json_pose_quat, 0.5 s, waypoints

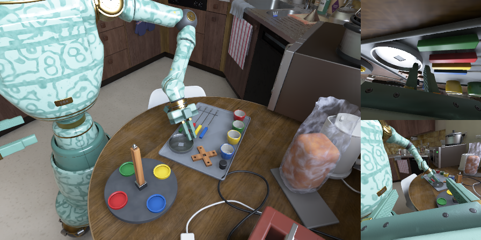R 376 -107 262, -22 97 -7, 97 22 11, 110. L 410 388 24, 63 3 -78, -6 100 0, 14. Base. Camera 938 8 648, -65 41 -64, 52 85 1
{"right": {"position": [0.376, -0.107, 0.262], "rotation": [0.507, -0.424, -0.596, -0.456], "gripper": 0.110}, "left": {"position": [0.410, 0.388, 0.024], "rotation": [0.335, -0.026, 0.942, 0.009], "gripper": 0.014}, "base": [0.000, 0.000, 0.000]}

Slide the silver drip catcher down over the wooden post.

{"right": {"position": [0.375, -0.107, 0.262]}, "left": {"gripper": 0.000}}
